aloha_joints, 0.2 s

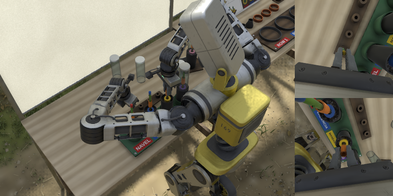R joints 123 0 -103 111 -62 68 23, 262 68 173, 0 0 -100, 98 -18 0, 15. L joints 113 63 -126 123 -81 56 -27, 367 199 80, 5 -30 -95, -99 -17 0, 10. Torso joints 416. Base. Camera -386 707 1261, 49 -39 -78, -65 -76 -3
[1.969, 1.101, -2.191, 2.153, -1.418, 0.982, -0.470, 0.09, 2.144, -0.008, -1.789, 1.932, -1.078, 1.195, 0.393, 0.14, 0.416, 0.000, 0.000, 0.000]

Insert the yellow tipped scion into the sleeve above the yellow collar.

[1.971, 1.101, -2.191, 2.153, -1.418, 0.984, -0.469, 0.08, 2.144, -0.005, -1.787, 1.933, -1.075, 1.199, 0.390, 0.00, 0.415, 0.000, 0.000, 0.000]
